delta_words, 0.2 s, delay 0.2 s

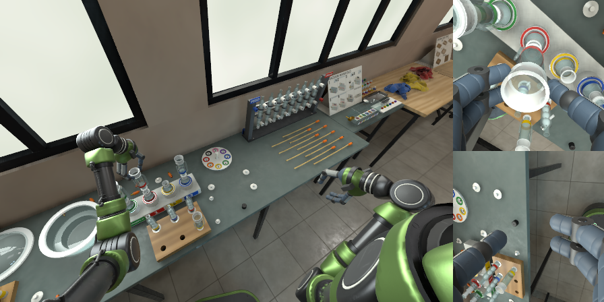R 359 583 351, -24 91 34, 52 41 -75, 41, tips 0 -29 145, 12 28 147, -12 28 147. L -382 633 460, -4 100 -8, 44 9 89, 31, tips 0 24 144, 12 -24 146, -12 -25 146. Base. Camera 1691, 0 74 67, 100 0 0

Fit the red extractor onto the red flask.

R right 0 open 1t500499500i500500500m500500500 L down 12 tipaway 0 close 15t500467484i500530488m500530488 B500500500
